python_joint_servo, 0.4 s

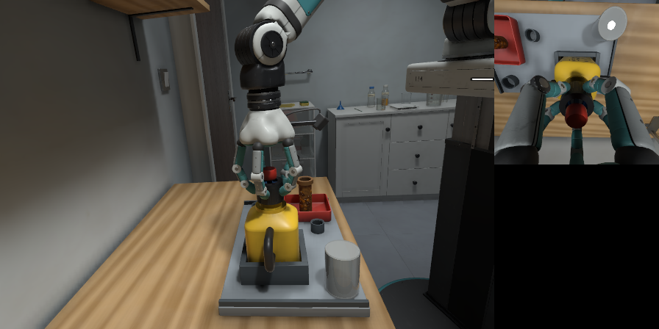R joints -15 51 80 0 49 -4, 670 167 201, 0 0 -100, 94 34 0, 45, tips 0 -30 146, 29 -10 146, 18 24 145, -17 25 146, -30 -8 146. Torso joints 814. Camera 803 677 415, -17 -94 -30, -97 21 -9
arm.servo_j([-0.266, 0.891, 1.399, -0.002, 0.848, -0.075])
arm.gripper.move(0.045)
arm.move_thumb(0.000, -0.030, 0.146)
arm.move_index(0.029, -0.010, 0.146)
arm.move_middle(0.018, 0.024, 0.145)
arm.move_ring(-0.017, 0.025, 0.146)
arm.move_little(-0.030, -0.008, 0.146)
torso.move(0.814)

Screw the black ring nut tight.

arm.servo_j([-0.266, 0.896, 1.392, -0.002, 0.855, 0.783])
arm.gripper.move(0.030)
arm.move_thumb(0.000, -0.003, 0.131)
arm.move_index(-0.006, 0.003, 0.123)
arm.move_middle(-0.004, -0.005, 0.123)
arm.move_ring(0.004, -0.008, 0.122)
arm.move_little(0.007, 0.000, 0.123)
